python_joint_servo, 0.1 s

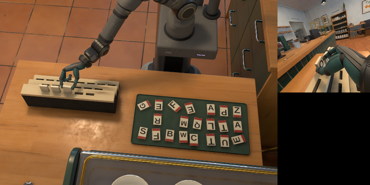R joints 61 39 7 101 -19 -35 76, 475 -454 149, 90 -6 -43, -1 -99 12, 18, tips 12 18 104, 12 60 105, 5 38 53. Torso joints 520. Base. Camera 1171 -79 1334, -51 -6 -86, -10 99 -1
arm.servo_j([1.058, 0.688, 0.129, 1.765, -0.334, -0.609, 1.330])
arm.gripper.move(0.018)
arm.move_thumb(0.012, 0.018, 0.104)
arm.move_index(0.012, 0.060, 0.105)
arm.move_middle(0.005, 0.038, 0.053)
torso.move(0.520)
base.move(0.000, 0.000, 0.000)

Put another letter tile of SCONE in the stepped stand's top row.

arm.servo_j([1.095, 0.701, 0.164, 1.738, -0.394, -0.546, 1.411])
arm.gripper.move(0.003)
arm.move_thumb(0.013, 0.027, 0.102)
arm.move_index(0.014, 0.051, 0.103)
